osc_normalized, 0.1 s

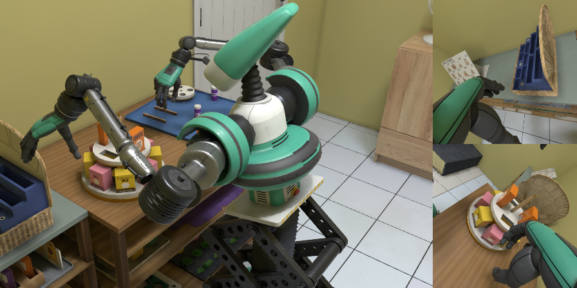R 502 -94 968, 13 1 -99, -7 100 1, 42, tips 15 19 124, 24 76 125, 6 76 125, -9 40 66, -21 39 59. L 359 490 1088, -1 0 -100, -81 -59 1, 96, tips 15 12 123, 21 -106 124, 4 -106 125, -13 -107 122, -28 -104 102. Base. Camera -585 1079 1753, 51 -69 -52, -80 -60 2

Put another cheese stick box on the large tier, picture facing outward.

[-0.060, -0.115, -0.050, 0.003, 0.028, -0.001, 0.14, 0.000, 0.000, 0.000, 0.000, 0.000, 0.000, 0.000, 0.000, 0.000, 0.000, 0.000, 0.000, 0.000, 0.000, 0.000, 0.000, 0.000, 0.000, 0.000, 0.000, 0.000, -1.00, 0.000, 0.000, 0.000, 0.000, 0.000, 0.000, 0.000, 0.000, 0.000, 0.000, 0.000, 0.000, 0.000, 0.000, 0.000, 0.000, 0.000, 0.000]
